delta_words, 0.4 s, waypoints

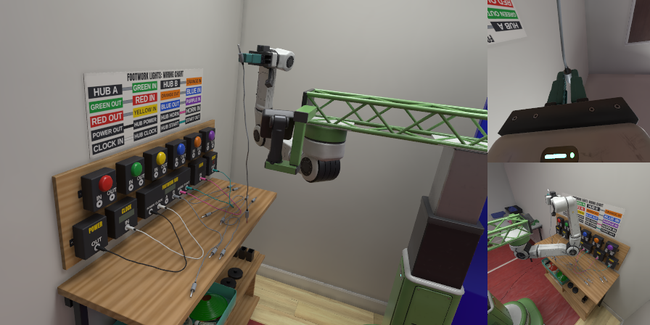R 5 28 1150, -67 0 -74, 74 0 -67, 13. Base. Camera 753, 3 33 94, 100 -9 0

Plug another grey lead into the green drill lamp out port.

R right 0 close 13 B500500500
